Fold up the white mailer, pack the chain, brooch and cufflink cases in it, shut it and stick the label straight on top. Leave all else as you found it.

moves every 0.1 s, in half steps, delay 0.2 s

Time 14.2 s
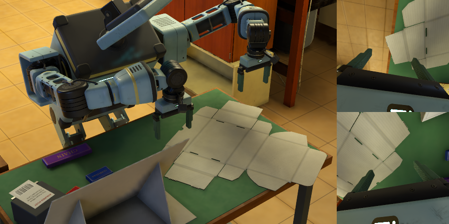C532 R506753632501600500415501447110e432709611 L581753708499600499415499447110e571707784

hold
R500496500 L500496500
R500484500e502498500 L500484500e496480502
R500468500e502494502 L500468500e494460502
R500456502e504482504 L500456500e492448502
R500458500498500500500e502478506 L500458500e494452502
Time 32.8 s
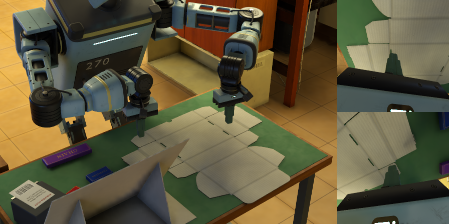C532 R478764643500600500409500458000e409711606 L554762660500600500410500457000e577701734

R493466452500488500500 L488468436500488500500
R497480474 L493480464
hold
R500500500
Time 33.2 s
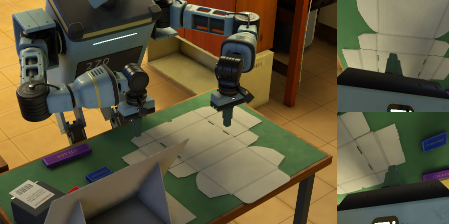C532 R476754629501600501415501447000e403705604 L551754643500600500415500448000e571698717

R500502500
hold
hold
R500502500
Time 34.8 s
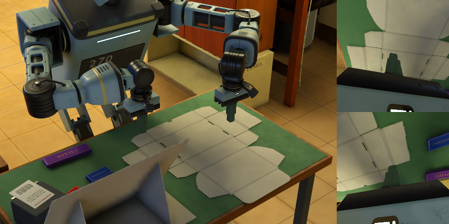C532 R482753636501600501417501445000e409705610 L556753652500600500417500444000e574698727

B478528521
B482523517
B487516512
B493508506
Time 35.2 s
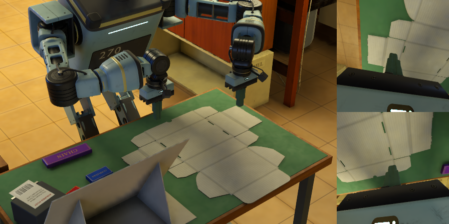C532 R494753656500600500421501439000e423705625 L566753677500600500421500439000e579698752

R498502496500500500500
hold
hold
hold
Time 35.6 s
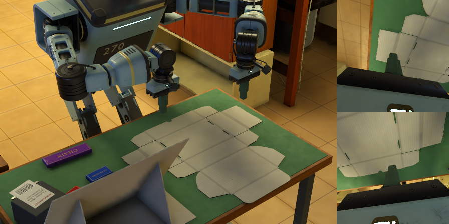C532 R497753663500600500422500437000e427705630 L569753686500600500422500437000e580698762

hold
hold
hold
R501504468 L508504492
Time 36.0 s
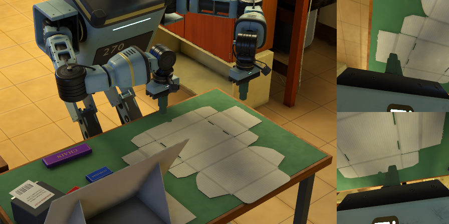C532 R497753663500600500422500437000e427705630 L569753685500600500422500437000e580698761

R504510434 L516510482
R505514406 L523516473
R507516394 L529520465
R507518388 L535522463
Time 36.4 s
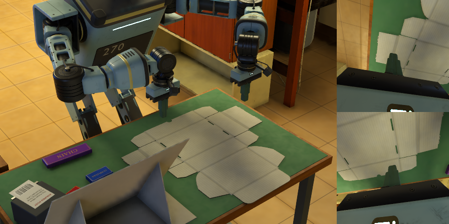C532 R498754656500600500422500437000e425705629 L571754683500600500422500437000e580698760

R507518388 L535524461
R505516388 L533532465
R505518388 L527540471500502498500
R507530392500500502500 L517546480
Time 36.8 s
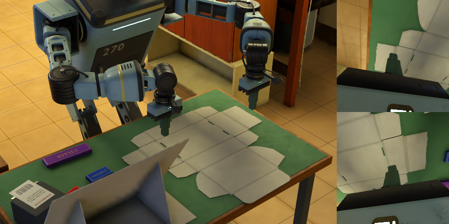C532 R499758632500600501422501437000e422706628 L578759676499600500422499437000e576701752

R507544406 L508548490
R506558444 L504542498
R503564480 L500532500
R500544498 L498516500
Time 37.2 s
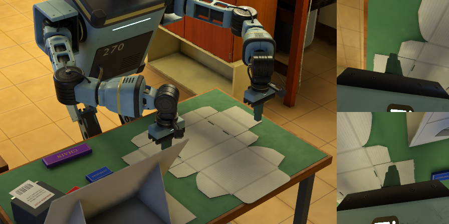C532 R501764610500600501422500437000e426708630 L582768671500600500422500438000e573705747

R500516500
hold
hold
hold
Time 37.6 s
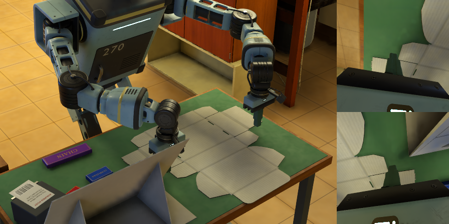C532 R501773607500600500422500437000e428712631 L582772671500600500422500438000e573708747

hold
hold
hold
R500498500
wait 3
R500514498 L502516498
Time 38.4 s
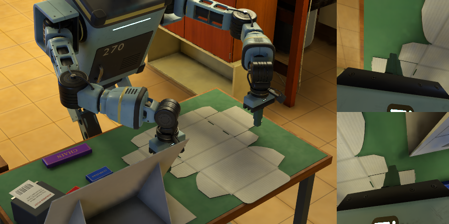C532 R501773607500600500422500437000e428712631 L582772671500600500422500438000e573708747

R500526496 L502532496
R500534494 L502540494
R500528494 L502534492
R500518498 L502520496
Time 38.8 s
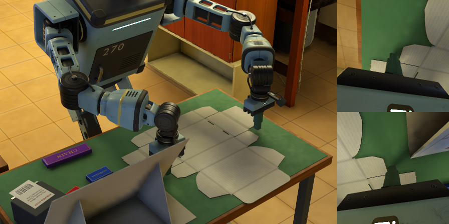C532 R501776606500600500422500437000e428713631 L582777671500600500422500438000e572709746

hold
hold
L500512500
hold
hold
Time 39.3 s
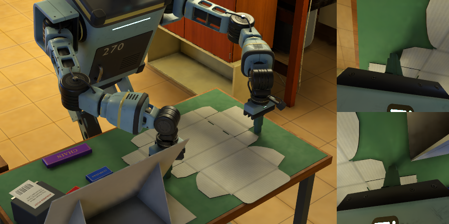C532 R501778606500600500422500437000e429714632 L583779670500600500422500438000e571711745

R506506504 L494510494
R512504508 L488506490
R516502512 L482504486
R516500512 L480502485
R510500508
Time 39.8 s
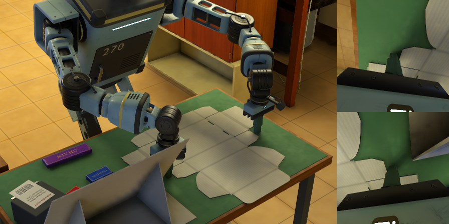C532 R502778606500600500422500438000e430714632 L582779669501600500422501437000e571711744

L494502496
hold
hold
R504494504 L494494496
R506484504 L492486496
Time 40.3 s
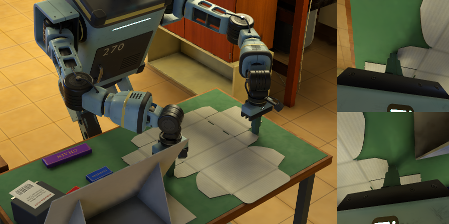C532 R503778607499600500422500438000e431714632 L580779668501600500422501437000e570711743

R510472506500500498500 L490472494
R512464508 L488464492
R516462512 L484462488
R516468512 L484468488
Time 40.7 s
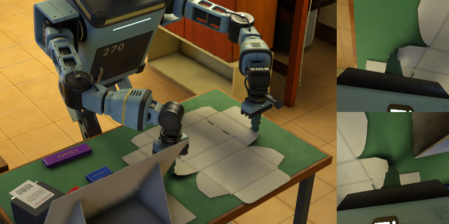C532 R504775608499600499422499438000e431713632 L580775668501600501422501437000e570710743

R502494502 L498496498
R486524490 L514526510
R484542488 L516542512
R492540492 L508540506
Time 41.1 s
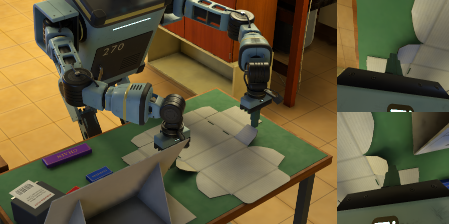C532 R504771608500600500422500438000e431710632 L579772667501600500422501438000e570707743

R498526500 L500524502
L500510500
hold
hold
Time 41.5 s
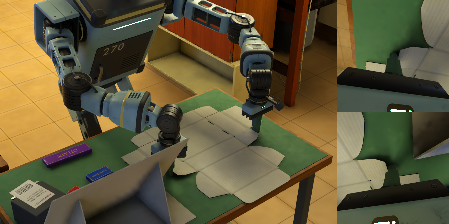C532 R503778607500600500422500438000e430714632 L581779669500600500422500438000e571711744

hold
R502502502 L496500498
R506500506 L492498494
R508486506 L490484494
R508470506 L492470494
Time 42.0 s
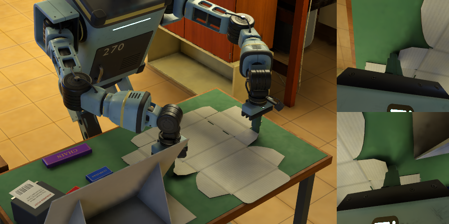C532 R503778607500600500422500438000e430714632 L580779668500600500422500438000e570711744

R516458510 L486458490
R522454517 L480454483
R527456523 L473456477
R533462525 L467464475
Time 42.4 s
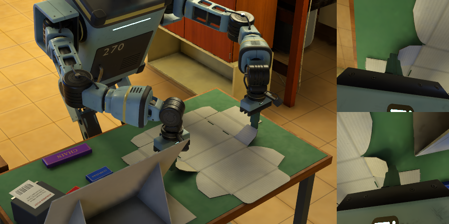C532 R505771609500600500422500438000e431712632 L578772667501600500422501437000e570708743

R539472529 L461472469
R543482533 L457482467
R547496537 L453494463
R549510537 L453508463
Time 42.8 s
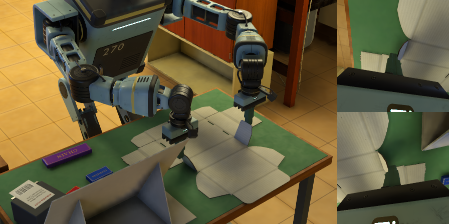C532 R512764615500600500422500438000e436708633 L571765661500600500422500438000e568705738

R541532533 L457530467
R531548525 L467550475
R522558517 L478560481
R514558512 L486558488
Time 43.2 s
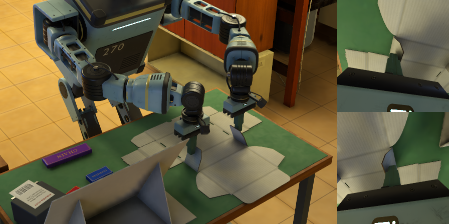C532 R522768622500600500422500438000e445709638 L562768654500600500422500438000e561706731

R506538506 L494538496
hold
hold
R488476504 L500478514
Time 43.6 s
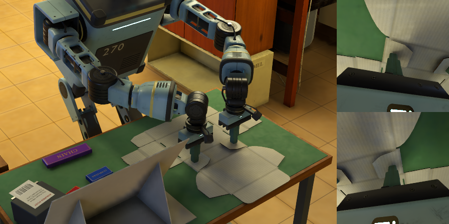C532 R524776625500600500422500438000e449714642 L559777652500600500422500438000e556711727

R472446511 L495448532
R455418519 L493420550
R441414526 L488414564e556450558
R423434530 L488434582
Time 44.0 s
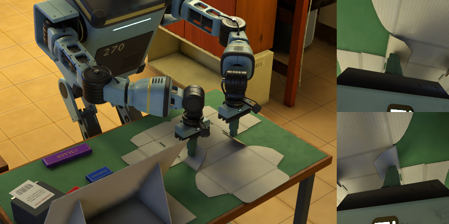C532 R520769626500600500422500438000e445712638 L558770656500600500422500438000e561708731

R409462536 L485464598
R399490539 L487492610
R395508539e397500477 L487508614
R391518539 L487518616
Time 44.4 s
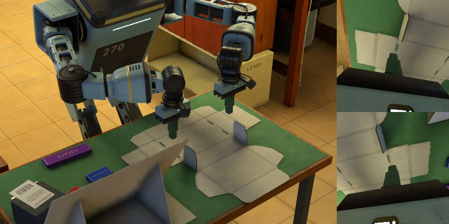C532 R503757633500600500422500437000e428706630 L555758674501600500422500438000e573701746

R393518539 L487520614
R393524539 L487524612500500502500
R401532535 L487532604
R435550526 L490550568e508516556
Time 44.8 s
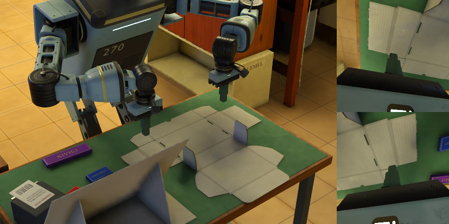C532 R480761641500600500422500437000e406707626 L552762698501600500422501438000e582702766

R472560513500500500500 L493560530
R494544504 L498542508
L500516500
L500500500
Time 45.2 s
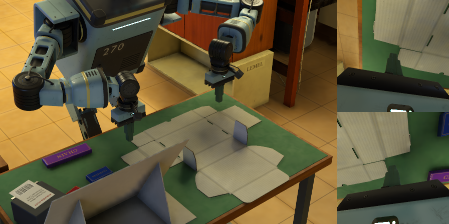C532 R468772646500600500422500438000e393711628 L550772711500600500422500438000e584706779

hold
hold
hold
hold
R498514504 L498514502
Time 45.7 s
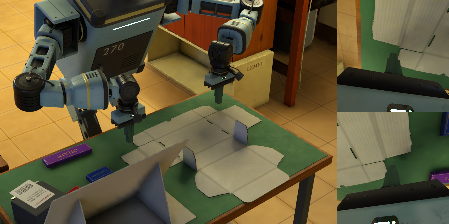C532 R469772646500600500422500438000e393712628 L550773711500600500422500438000e584707779

R498530506 L496530506
R498534506 L496534506
R500528502 L498528502
R500518500 L500516498
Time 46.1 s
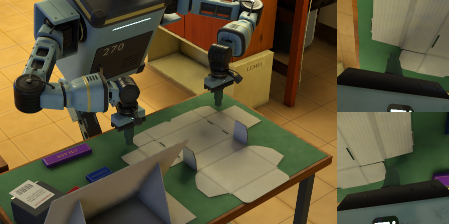C532 R468776647500600500422500438000e393714628 L550777711500600500422500438000e583708779

L500508500
hold
hold
R506502504 L494506496
R512500508 L488504492
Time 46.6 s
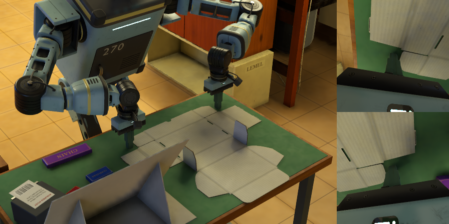C532 R468779647500600500422500438000e393715628 L550779711500600500422500438000e583710779

R516500510 L482504486500500502500
R514500508 L482502486
R508500506
hold
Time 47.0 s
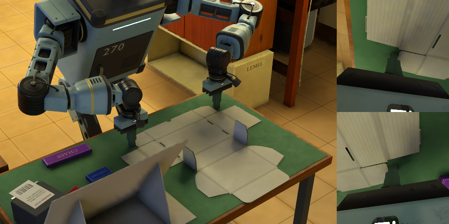C532 R471779648500600500422500438000e396716628 L548779710500600501422501438000e583710777

hold
R504494504 L494494496
R506486504 L494484494
R508474506 L492472492
R512464508 L488466492
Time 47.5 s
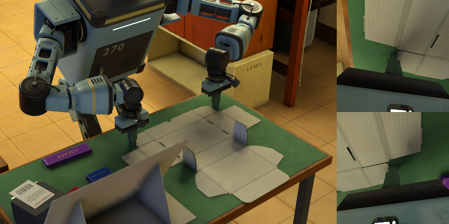C532 R471779649499600500422499438000e397716628 L547779709501600501422501437000e583710776

R516462512 L486464490
R516468512 L486468490498500502500
R502496502 L498494500
R484526490 L514524510
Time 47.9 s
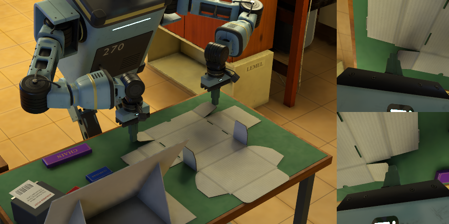C532 R472772649499600499422499438000e398713628 L546772709501600501422501437000e583708775

R484542490 L516542512e502510518
R492540494 L508540506
R498526498 L502524502
hold
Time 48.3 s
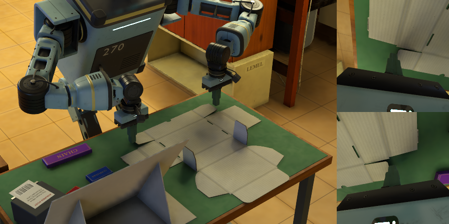C532 R471775649500600500422500437000e396715628 L548775710500600500422500437000e583709777

hold
R498500500 L500500500
hold
hold
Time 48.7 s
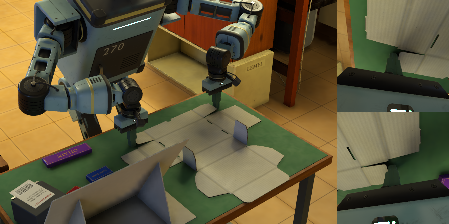C532 R470778648500600500422500438000e396716628 L548778710500600500422500437000e583710777

hold
R504500502 L496502496
R506498504 L492500494
R506484504 L492486494
R506468504e506478494 L492470494
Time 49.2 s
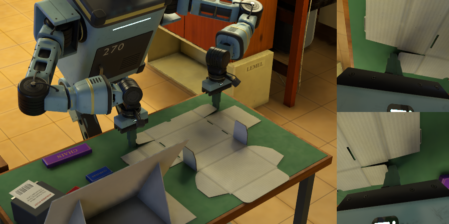C532 R471778649500600500422500438000e396716628 L548779709500600500422500437000e583710776

R512456510 L486458488
R520454515 L480454483
R526456519 L475456479
R531460523 L469462475
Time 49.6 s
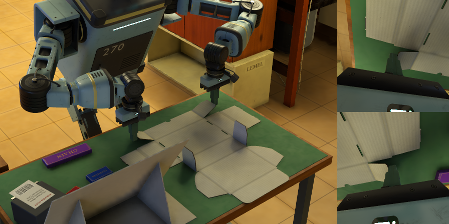C532 R472771650500600500422500438000e398713628 L545772708500600500422500437000e583708774

R537468529 L463472471
R545478533 L459480467
R547494537 L455494463
R549512537 L453510463
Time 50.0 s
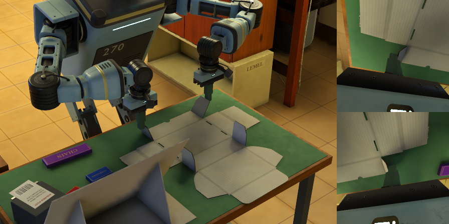C532 R480763656500600500422500437000e406710627 L538765702500600500422500437000e582705767

R541536533 L459532469e479516453
R533552527 L467550475e481520463
R522562519 L476558481
R514560510 L486558490
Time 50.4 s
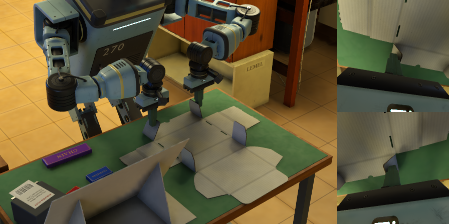C532 R489768663500600500422500438000e418712629 L529768695500600500422500437000e577707755

R506538504 L494538496
R502514500
hold
hold
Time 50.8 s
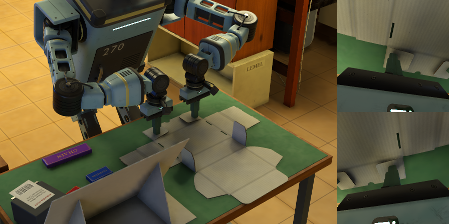C532 R491777665500600500422500438000e422718631 L526777693500600500422500437000e575712751

R500474490 L510474498
R499444478 L522442497
R495416462 L536414495
R487412452 L550412499
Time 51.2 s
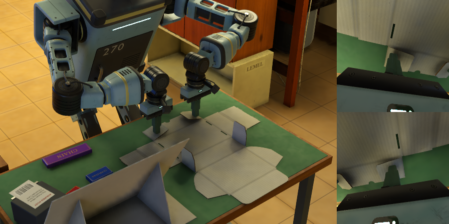C532 R492773664500600500422500438000e422717631 L528774692500600500422500437000e575711752

R474436429 L574438508
R462474413 L596474517
R453500403 L607500523
R449512401 L607512525
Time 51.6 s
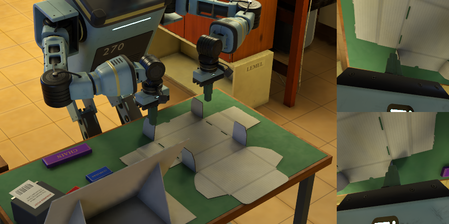C532 R488758651500600500422500438000e416708628 L541759693500600500422500438000e579702758

R447518401 L607518527
R447520403e442494500 L607520527e511498552
R449524405 L607524527
R452530411 L599530525
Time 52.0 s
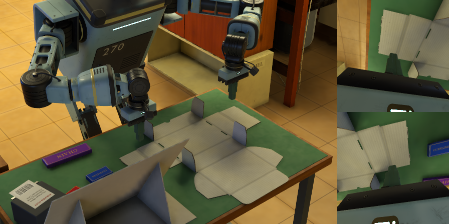C532 R477761630500600500422501437000e401708627 L564761699499600500422499437000e583703772

R468548441 L566548518
R485560474500500502500 L530560507
R494542494 L506542502502500498500
R500514498 L500514500
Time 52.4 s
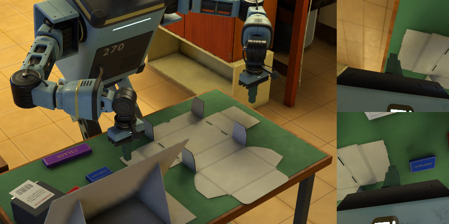C532 R469769614500600500422501438000e392709627 L581770704499600500422499437000e584704780

hold
R500500502
hold
hold
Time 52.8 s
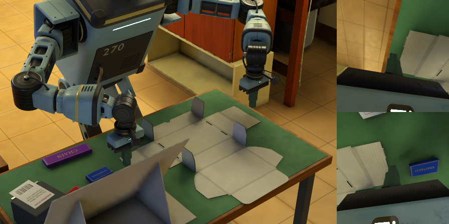C532 R468773614500600500422500438000e393711628 L582773704500600500422500437000e584707779

R498514496 L498514494
R496528492 L496528490
R496534492 L496534494
R500530496 L498530498
